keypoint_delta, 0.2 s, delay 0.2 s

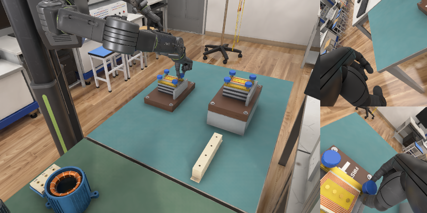R 83 508 957, 0 100 0, 56 0 83, 15, tips 14 20 104, 13 58 105, 5 38 59, -8 34 53, -18 34 47. L -46 435 1366, 0 100 0, -96 0 28, 16, tips 14 -20 90, 14 -59 92, 5 -36 62, -8 -34 55, -18 -33 50. Base. Camera 617, -2 58 81, 100 3 0

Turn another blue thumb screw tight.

R500500500504500506497500494t483506500i516494500m500500499r500500500l500500500 L500500500505500499496500501t500500500i500501500m500500500r500500500l500500499 B500500500
